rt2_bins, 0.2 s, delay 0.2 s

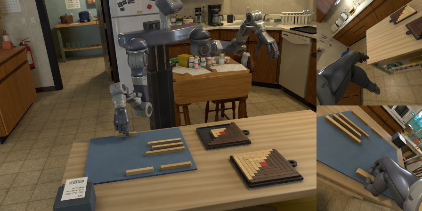R 351 -404 19, 1 4 -100, 95 -32 -1, 4, tips 18 33 107, 18 59 108, 6 43 68, -10 40 61, -21 40 55. L 393 432 284, 0 0 -100, -100 0 0, 96, tips 15 12 123, 21 -106 124, 4 -106 125, -13 -107 122, -28 -104 102. Base. Camera 1614 -761 696, -85 36 -38, 42 90 -8

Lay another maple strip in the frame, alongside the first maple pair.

0 134 135 137 128 128 139 254 128 128 128 128 128 128 128 129 128 128 128 128 128 128 127 128 128 128 128 128 128 0 128 128 128 128 128 128 128 128 128 128 128 128 128 128 128 128 128 128
